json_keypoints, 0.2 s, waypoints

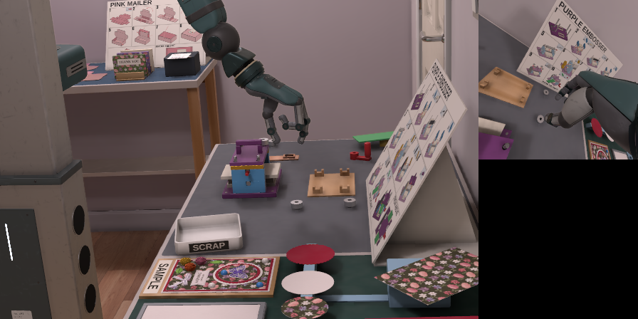R -12 -572 144, 3 -5 -100, -21 -98 4, 22, tips 15 21 124, 16 72 125, 6 44 74. Base. Camera -1553 -800 591, 93 20 -30, 19 -98 -8
{"arm": {"points": [-16.4, -566.5, 263.4, -7.9, -551.6, 142.8, -16.6, -592.6, 144.4], "thumb": [15.3, 21.2, 124.3], "index": [15.7, 72.5, 125.4], "middle": [6.2, 43.8, 74.3]}, "base": [0.0, 0.0, 0.000]}

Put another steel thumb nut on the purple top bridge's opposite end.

{"arm": {"points": [-35.8, -577.8, 249.3, -32.7, -563.0, 128.4, -41.0, -604.1, 130.5], "thumb": [15.4, 21.1, 124.3], "middle": [6.2, 43.8, 74.4]}, "base": [0.1, 0.0, 0.000]}
